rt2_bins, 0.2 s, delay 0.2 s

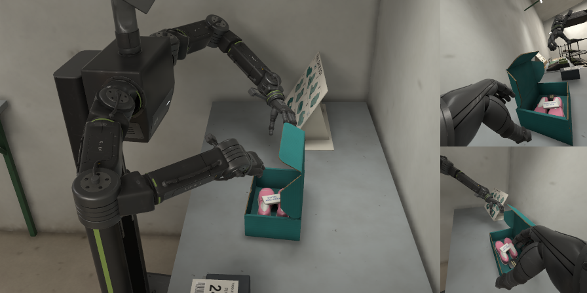R 382 -175 265, -39 39 -83, 70 72 1, 65, tips 12 0 105, 18 78 105, 3 78 105, -10 79 102, -23 78 91. L 447 211 166, -4 -61 -79, -71 58 -41, 65, tips 12 -1 105, 18 -78 106, 3 -79 106, -10 -79 102, -23 -79 90. Base. Camera 577 -1189 990, -20 82 -53, 98 20 -5

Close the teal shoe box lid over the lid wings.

0 152 126 121 145 109 116 50 128 128 128 128 128 128 128 128 128 128 128 128 128 128 128 144 122 134 120 121 130 48 128 128 128 128 128 128 128 128 128 128 128 128 128 128 128 128 128 128
